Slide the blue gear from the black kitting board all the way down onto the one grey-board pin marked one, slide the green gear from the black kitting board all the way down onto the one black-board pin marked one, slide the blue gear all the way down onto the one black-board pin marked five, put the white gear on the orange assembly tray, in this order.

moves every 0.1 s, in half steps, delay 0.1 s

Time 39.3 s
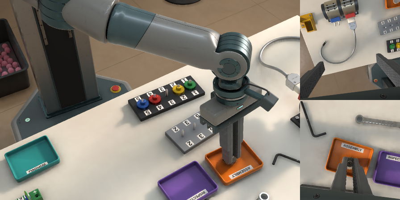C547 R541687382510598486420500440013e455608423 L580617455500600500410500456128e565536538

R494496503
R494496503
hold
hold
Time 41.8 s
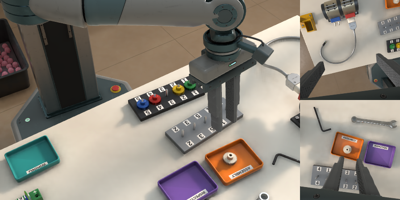C547 R535663386510598486420500441030e443594408 L580617455500600500410500456128e566536539

hold
hold
hold
hold
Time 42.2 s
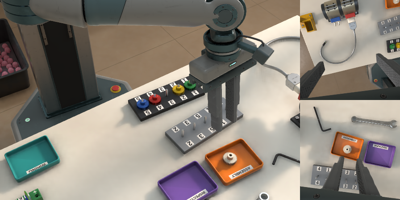C547 R535663386510598486420500441030e443594408 L580617455500600500410500456128e565536539

hold
hold
hold
hold
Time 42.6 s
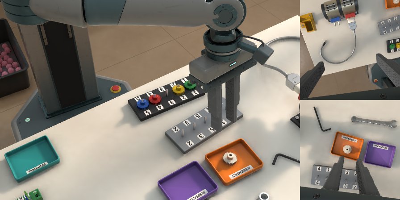C547 R535663386510599486420500441030e443594408 L580617455500600500410500456128e565536539

done
